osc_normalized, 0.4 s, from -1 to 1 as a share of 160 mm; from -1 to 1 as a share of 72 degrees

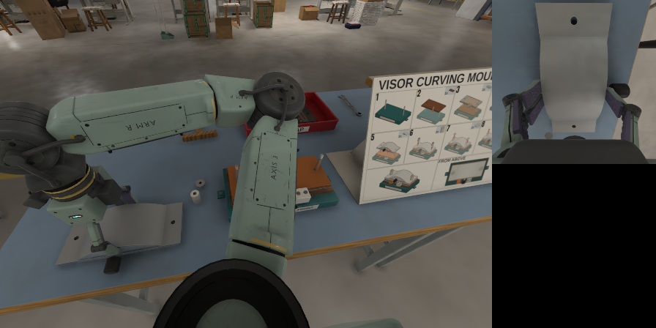R 456 228 889, -1 1 -100, -100 0 1, 100. Base. Head -10 48. Camera 234 -14 1285, 66 -12 -74, -17 -98 0

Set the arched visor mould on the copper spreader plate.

[0.000, -0.007, 0.150, 0.000, 0.000, 0.000, -0.47, 0.000, 0.000, 0.000, 0.000, 0.000]
